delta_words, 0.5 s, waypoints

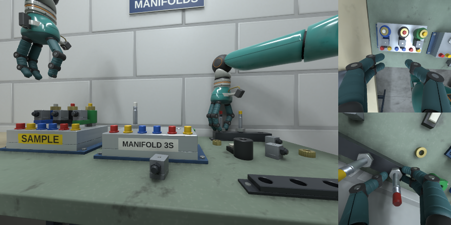R 199 54 428, -1 100 0, -91 -1 -42, 29, tips 0 -24 145, 12 23 146, -12 22 147. L -357 -113 318, 1 100 1, 99 -1 -10, 44, tips 0 32 146, 12 -30 147, -12 -30 147. Base. Head 6 0. Camera 104, 0 0 100, 100 0 0

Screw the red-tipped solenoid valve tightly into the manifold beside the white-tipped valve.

R down 2 tipaway 0 close 21t500504500i500495500m500494500 L right 0 open 1t500500500i500500500m500500500 B500500500 E500500
